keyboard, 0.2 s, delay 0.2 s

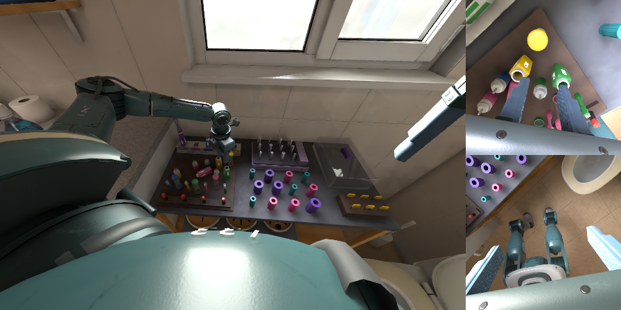R 267 137 105, 0 100 0, 85 0 -53, 110. L -42 491 450, 0 100 1, 58 0 -82, 37. Base. Head 32 47. Camera 604, 0 73 69, 100 0 0

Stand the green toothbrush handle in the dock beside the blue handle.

L> d2 s3 e1
